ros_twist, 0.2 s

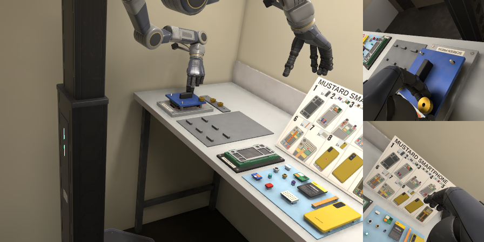R 355 -415 381, 0 0 -100, 100 0 0, 96, tips 15 -12 123, 21 106 124, 4 106 125, -13 107 122, -28 104 102. L 466 267 59, 0 0 -100, 52 85 0, 27, tips 14 -25 124, 24 -67 126, 7 -68 125, -10 -42 56, -22 -41 51. Base. Camera -490 -1119 679, 51 75 -42, 85 -51 10

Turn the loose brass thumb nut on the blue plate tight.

right_twist: {linear: {x: 0.000, y: 0.000, z: 0.000}, angular: {x: 0.00, y: 0.00, z: 0.00}}
right_gripper: {position: 0.096}
right_thumb: {thumb_x: 0.000, thumb_y: 0.000, thumb_z: 0.000}
right_index: {index_x: 0.000, index_y: 0.000, index_z: 0.000}
right_middle: {middle_x: 0.000, middle_y: 0.000, middle_z: 0.000}
right_ring: {ring_x: 0.000, ring_y: 0.000, ring_z: 0.000}
right_little: {little_x: 0.000, little_y: 0.000, little_z: 0.000}
left_twist: {linear: {x: 0.000, y: -0.001, z: 0.001}, angular: {x: -0.01, y: -0.01, z: 2.09}}
left_gripper: {position: 0.032}
left_thumb: {thumb_x: 0.000, thumb_y: 0.000, thumb_z: 0.000}
left_index: {index_x: 0.001, index_y: -0.005, index_z: -0.003}
left_middle: {middle_x: 0.000, middle_y: -0.005, middle_z: 0.000}
left_ring: {ring_x: 0.003, ring_y: 0.009, ring_z: 0.012}
left_little: {little_x: 0.001, little_y: 0.006, little_z: 0.014}
cmd_vel: {linear: {x: 0.000, y: 0.000}, angular: {z: 0.00}}
